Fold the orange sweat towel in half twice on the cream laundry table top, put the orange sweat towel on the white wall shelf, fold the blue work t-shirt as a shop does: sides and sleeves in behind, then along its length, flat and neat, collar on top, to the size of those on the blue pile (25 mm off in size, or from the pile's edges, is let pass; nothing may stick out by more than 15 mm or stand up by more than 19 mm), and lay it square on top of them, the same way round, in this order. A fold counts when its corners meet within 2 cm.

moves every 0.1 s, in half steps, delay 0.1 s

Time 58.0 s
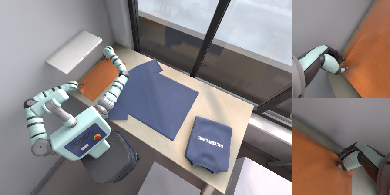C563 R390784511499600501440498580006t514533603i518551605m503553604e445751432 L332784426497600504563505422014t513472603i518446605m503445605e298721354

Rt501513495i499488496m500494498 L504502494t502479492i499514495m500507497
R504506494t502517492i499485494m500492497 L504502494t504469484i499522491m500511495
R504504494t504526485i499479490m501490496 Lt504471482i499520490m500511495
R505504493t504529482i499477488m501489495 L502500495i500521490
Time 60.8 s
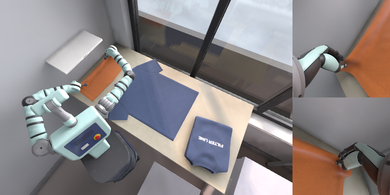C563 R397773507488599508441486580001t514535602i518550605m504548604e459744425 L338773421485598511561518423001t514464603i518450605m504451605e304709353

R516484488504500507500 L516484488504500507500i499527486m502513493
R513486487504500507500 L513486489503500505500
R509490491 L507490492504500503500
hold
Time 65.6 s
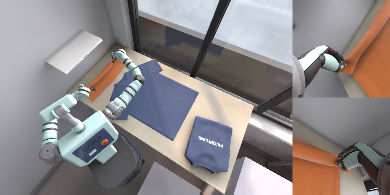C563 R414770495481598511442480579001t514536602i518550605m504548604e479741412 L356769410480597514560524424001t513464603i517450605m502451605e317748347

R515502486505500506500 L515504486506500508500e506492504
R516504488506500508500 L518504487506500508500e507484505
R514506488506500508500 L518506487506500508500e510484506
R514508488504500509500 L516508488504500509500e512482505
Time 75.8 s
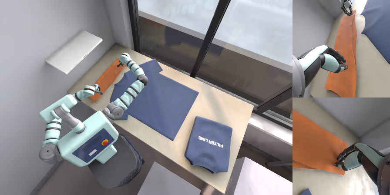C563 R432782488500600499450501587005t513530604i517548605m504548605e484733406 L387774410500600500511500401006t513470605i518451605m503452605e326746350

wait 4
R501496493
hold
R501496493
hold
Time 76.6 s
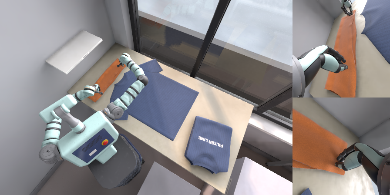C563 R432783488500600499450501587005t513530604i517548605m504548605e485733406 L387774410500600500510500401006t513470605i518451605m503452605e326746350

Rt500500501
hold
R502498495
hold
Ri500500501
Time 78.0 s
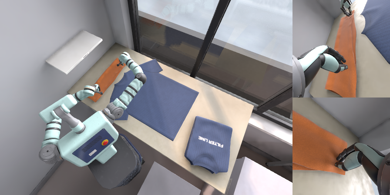C563 R431783491500600499450501587005t513530604i518547605m504548605e481730408 L387774410500600500511500401006t513470605i518451605m503452605e326746350

R500496504
R500496504m499501501
R500498504
R499496503i500502500
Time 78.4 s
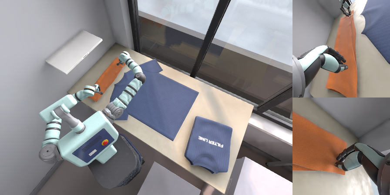C563 R431783493500600499450501587005t513530604i518548606m503548605e480731410 L387774410500600500511500401006t513470605i518451605m503452605e326746350

R500496500t500501501m500501501
hold
hold
hold
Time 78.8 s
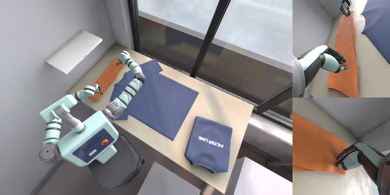C563 R430783494500600499450501587005t512531605i518549605m503548606e480732411 L387774410500600500510500401006t513470605i518451605m503452605e326746350

Ri499501500
Rm501501500
Rt500500499
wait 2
R505486493i501500500
R511478490
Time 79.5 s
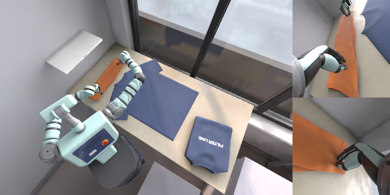C563 R430782494500600499450501587005t513531604i517549605m504549605e480732411 L387774410500600500510500401006t513470605i518451605m503452605e326746350

R512482487502498499500
R513488487502494499500i500499500m499499500e504486494
R516494483500490500500
R517494480500490500500
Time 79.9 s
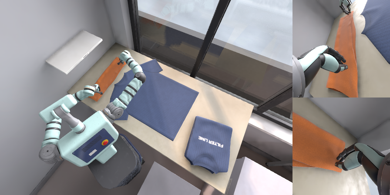C563 R433780492501600500447500585005t513531604i518549605m503549606e480728409 L387774410500600500510500401006t513470605i518451605m503452605e326746350

R517496480501488502500
R517496480500488500500
R517496480500488500500
R515496481500488500500
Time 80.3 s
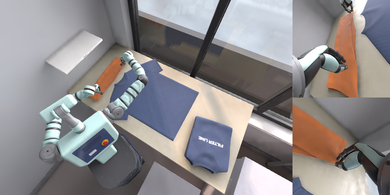C563 R436780490500600500440500580004t513531604i518548605m503548606e484733406 L387774410500600500510500401006t513470605i518451605m503452605e326746350

R516496483500488500500
R515498486500490500500
R512502487500492500500
R510506488
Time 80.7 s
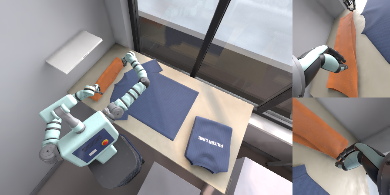C563 R440780487500600501434499575004t513531604i518548605m503548606e487737404 L387774410500600500510500401006t513470605i518451605m503452605e326746350

R508514489500498500500
R504518491
R501510497
R498502501
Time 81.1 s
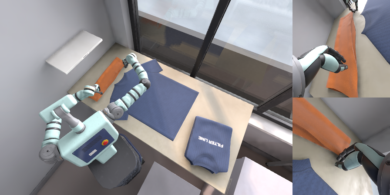C563 R441784486500600500432499574004t513531604i518548605m503548606e489740403 L387774410500600500510500401006t513470605i518451605m503452605e326746350

R496496504
R496496504e487488513
R496496504m501501500
R496496502
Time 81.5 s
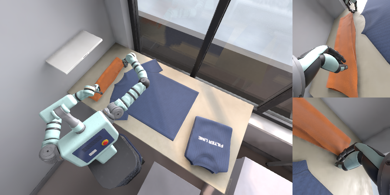C563 R440784488500600500432500574004t513530604i518548605m503547605e487739404 L387775410500600500511500401006t513470605i518451605m503452605e326746350

R495496503m500501500
R497496504
R497496504
R495496503
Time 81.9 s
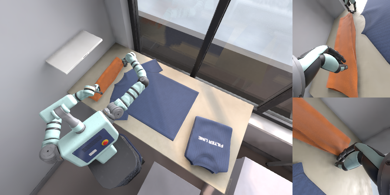C563 R439784489500600500432500574005t513531604i518548605m503548605e486738406 L387774410500600500511500401006t513470605i518451605m503452605e326746350

R495496503
R496496502
R496496502t500500501
R496496502
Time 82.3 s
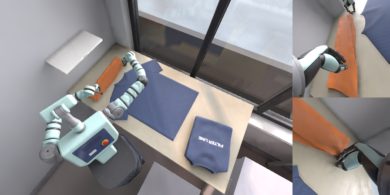C563 R438784491500600500432500574005t513530604i518548605m503548605e484737408 L387774410500600500511500401006t513470605i518451605m503452605e326746350

R497498504
R497498504
hold
Rt500502499
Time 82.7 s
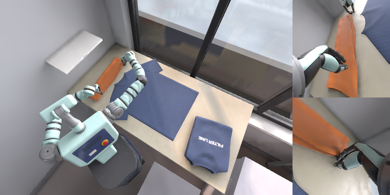C563 R437784492500600500432500574006t513529605i518548605m503548605e483738409 L387774410500600500510500401006t513470605i518451605m503452605e326746350

hold
R500498496
R502496495t500499499i500503500m500502500 Lt500503500i500497500m500497500
R513484482500502500500t500492499i500508500m500508500 L497494499500504500500t500508500i500492500m500491500
R522468467500504500500t500485499i500513500m500513500 L496492502500508500500t500513500i500487500m500486500
R520452459500510500500t500483500i500516500m500516500 L496490502502508499500t500512500i500488500m500488500
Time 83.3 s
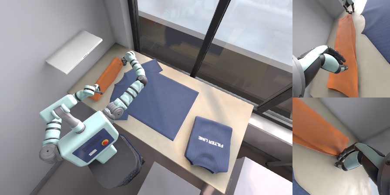C563 R438783492500600500433500574010t513529604i518551605m503551605e484737408 L387774410500600500509500400012t513473605i518448605m503449605e325746350

R515442459500516500500m500511500 L496490502502508499500
R510438457500518500500 L495492503500510500500
R507436456498518501500 L494492505500512500500
R506436454498520501500 L494492505500512500500
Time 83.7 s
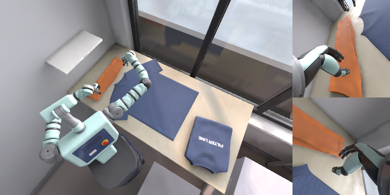C563 R442772483500600501441499581041t513513604i518566605m503566605e491736400 L386773411500600500502500400035t513484605i518437605m503437605e324746350

R503436452499522498500 L495490503500512500500
R500438446499524498500 L495490503500512500500
R498440443498524501500 L496490504502512499500
R497440439498524501500 L496490504502512499500
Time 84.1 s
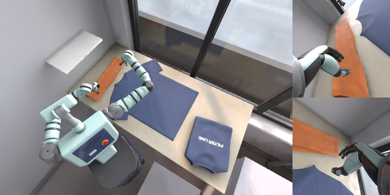C563 R443758472500600501457499590043t513512604i518567605m503567605e496736394 L385771413500600500492500400035t513484605i518436605m503437605e323747349

R494440438499524498500 L496490504500512500500
R491442437499524498500 L494490505501512502500
R489444434498524501500 L494490505500512500500
R487446433498524501500 L495490503500512500500
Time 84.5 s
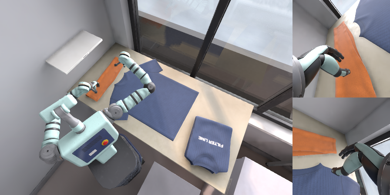C563 R442746459500600501475499597043t513512604i518567605m503567605e498733391 L384770415500600500482500402035t513485605i518436605m503437605e322747349

R484448432497524499500 L495490503502510499500
R481452431497522499500 L496490504502510499500
R480456432498520501500 L496490504500510500500
R479458435498520501500 L495490503500510500500
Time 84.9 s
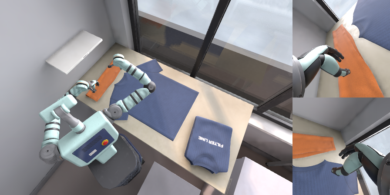C563 R439737446500600501490499600043t513512604i518567605m503567605e498728390 L383769416500600500475500403035t513485605i518436605m503437605e321747349

R480462436499520498500 L495490503500510500500
R479466439499518498500 L496492502500510500500
R477472445498516501500e483470511 L498492501502508499500
R488482466498510501500e485486514 L498494501502504499500
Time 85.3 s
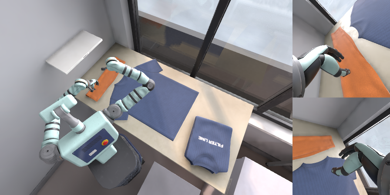C563 R435729433500600501505499600043t513512604i518567605m503567605e496721389 L382767417500600500467500405035t513485605i518436605m503437605e321747349

R496490487e493494508
hold
hold
hold
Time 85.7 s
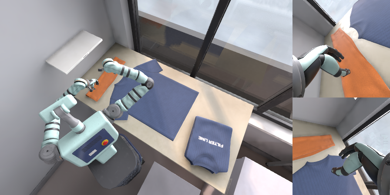C563 R433727429500600500509500600043t513512604i518567605m503567605e495718390 L382767418500600500466500406035t513485605i518436605m503437605e321747349

L496496497
L494496496 B500500498
L493498495 B499500496
L491498496500498500500 B499500495
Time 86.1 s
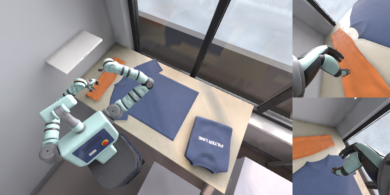C563 R433727429500600500510500600043t513512604i518567605m503567605e495718390 L382767418501600500465500406035t513485605i518436605m503437605e321747349

L491496496 B499500495
L487496496500496500500 B499500493
L482496495 B499500492
L480496496500496500500 B499500491
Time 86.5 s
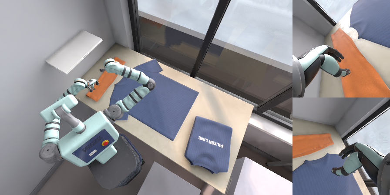C563 R437727428500600500512500599043t513512604i518567605m503567605e497718388 L382767418501600500466500406035t513485605i518436605m503437605e321747350

L479496495500496500500 B499500489
L477496494501496502500 B499500488
L472496494501494502500 B498500487
L470498495500494500500 B498500486
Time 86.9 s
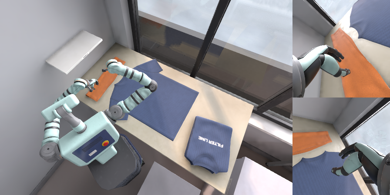C563 R442727426500600500515500599043t513512604i518567605m503567605e502718384 L381767418500600501466500406035t513485605i518436605m503437605e319748351

R500496496 L472496494500494500500 B498500485
L468496494500494500500 B498499484
L465496493500492500500 B498499483
L465498493500492500500 B498500482
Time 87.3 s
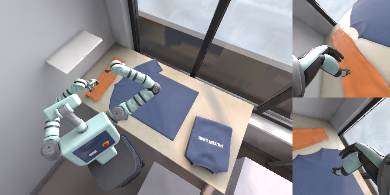C563 R449727424500600500520500598043t513512604i518567605m503567605e506718380 L381767418500600501466501406035t513485605i518436605m503437605e318748353

L462498495498492501500 B497500481
L459496494498492501500 B497500480
L460496491500492500500 B497500480
L458496492500492500500 B497500479
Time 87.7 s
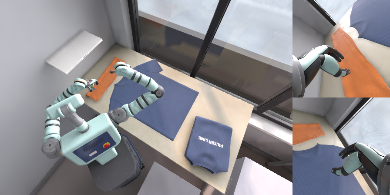C563 R458727420500600500525500597043t513512604i518567605m503567605e512718373 L381767418500600500466500406035t513485605i518436605m503437605e317749355

L456496493500492500500 B497500478
L456498493500492500500 B497500478
L455498491500490500500 B497500477
L454496492500490500500 B497500477
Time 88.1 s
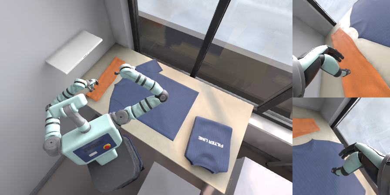C563 R467727416500600500532500595043t513512604i518567605m503567605e518719365 L381767418500600500466500406035t513485605i518436605m503437605e315749357

L454496492500490500500 B497500477
L454496492498490501500 B497500476
L452496493498490501500 B497500476
L452496493500490500500 B497499476
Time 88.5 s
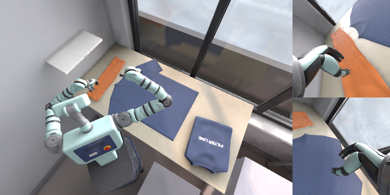C563 R477727410500600500539500592043t513512604i518567605m503567605e524719356 L381767418500600500466500406035t513485605i518436605m503437605e313749360

L449498492500490500500 B497499475
L451498491501492502500 B497500475
L451496491500492500500 B497500476
L451496491500490500500 B497500476
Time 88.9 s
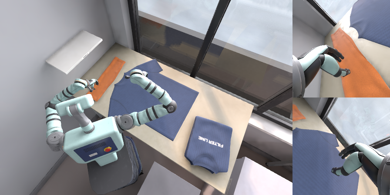C563 R488727404500600500546500589043t513512604i518567605m503567605e530719346 L381767418500600501465501406035t513485605i518436605m503437605e312750363

L452498493498490501500e472506485 B497500476
L452496493498490501500e474508484 B497500476
L454496494500490500500e471504481 B497500477
L454498492500490500500 B497500477
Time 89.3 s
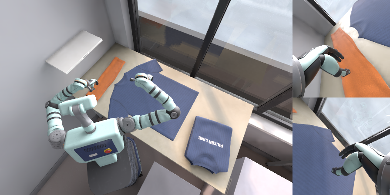C563 R497727397500600500552500585043t513512604i518567605m503567605e535719336 L381767418500600500466500406035t513485605i518436605m503437605e311750365

L454498492500490500500 B497500477
L456496493500492500500 B497500478
L457496495500492500500 B497500479
L459496494501492502500 B497500479
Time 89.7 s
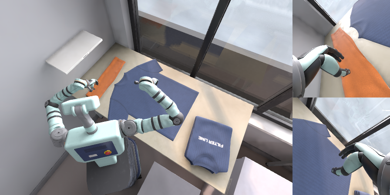C563 R505727389500600500558500581043t513512604i518567605m503567605e539719326 L381767418501600500466501406035t513485605i518436605m503437605e310750366

L458498492501492502500 B497499480
L461498493498492501500 B497499481
L463496494498492501500 B498500482
L463496494500492500500 B498500482
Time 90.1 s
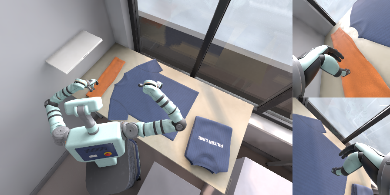C563 R512727382500600500563500578043t513512604i518567605m503567605e542719317 L382767418500600500466500406035t513485605i518436605m503437605e309749368

L464498495500494500500 B498500483
L469498495500494500500 B498500485
L470496495500494500500 B498500486
L472496494500494500500e485506487 B498500486
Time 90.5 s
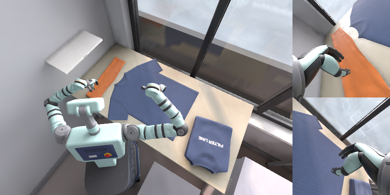C563 R517727376500600500567500574043t513512604i518567605m503567605e544719309 L381767418500600500466500406035t513485605i518436605m503437605e308749369

L475498495500496500500 B498500487
L476498496500496500500 B499500489
L479496497500496500500 B499500490
L480498496500496500500 B499500491
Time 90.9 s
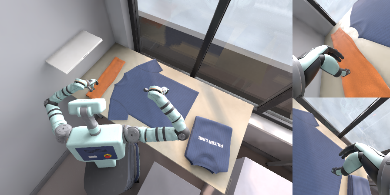C563 R520727371500600500570500572043t513512604i518567605m503567605e545719303 L381767418500600500466500406035t513485605i518436605m503437605e308749369

L484498495 B499500492
L487496496500498500500 B499500494
L490496498 B499500495
L492496497500498500500 B499500496
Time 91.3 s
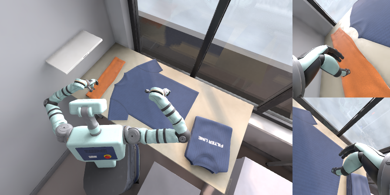C563 R523727369500600500571500570043t513512604i518567605m503567605e546719299 L381767418500600500466500406035t513485605i518436605m503437605e308749369

L495498498 B500500497
L495498498
L499498498
L496496496500498500500 B500499497
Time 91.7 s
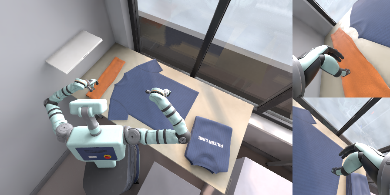C563 R523727368500600500572500570043t513512604i518567605m503567605e546719298 L381767418500600500465500406035t513485605i518436605m503437605e308748369

L486496494 B500499494
L480496492500496500500 B500499491
L473498491500494500500 B500499488
L467498492500494500500 B500498486
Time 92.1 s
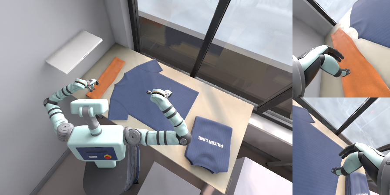C563 R526727365500600500573500568043t513512604i518567605m503567605e546719296 L382767417500600500466500406035t513485605i518436605m503437605e308748370

L462496490500494500500 B500498484
L461496488500494500500 B501498482
L456496488500492500500 B501498480
L454498487500492500500 B500497479
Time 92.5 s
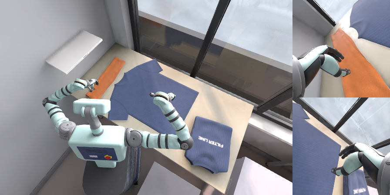C563 R531727360500600500577500564043t513512604i518567605m503567605e548719290 L382767418500600501465501406035t513485605i518436605m503437605e307746370

L453498486500492500500e469496469 B500497478
L450496485498490501500e468496467 B501497478
L449496487498490501500 B501497478
L452498488500492500500 B500498478
